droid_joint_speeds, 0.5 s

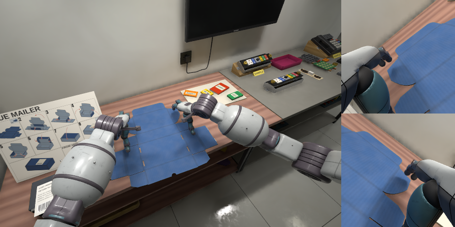R joints 59 18 -39 91 10 -72 37, 834 -57 24, 11 -1 -99, 99 5 10, 119, tips 21 -40 133, 30 157 134, 6 157 135. L joints 72 43 -54 86 43 -52 25, 866 246 41, 9 -3 -100, -97 23 -9, 119, tips 22 41 133, 30 -156 134, 6 -157 135. Torso joints 465. Base. Camera 276 251 697, 67 -28 -69, -42 -91 -4

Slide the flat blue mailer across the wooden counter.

[0.00, 0.00, 0.00, -0.01, 0.00, 0.01, 0.00, 0.00, 0.000, 0.000, 0.000, 0.000, 0.000, 0.000, 0.000, 0.000, 0.000, -0.02, -0.02, 0.00, -0.03, -0.02, 0.03, -0.01, 0.00, 0.000, 0.000, 0.000, 0.000, 0.000, 0.000, 0.000, 0.000, 0.000, 0.000, 0.000, 0.000, 0.000]
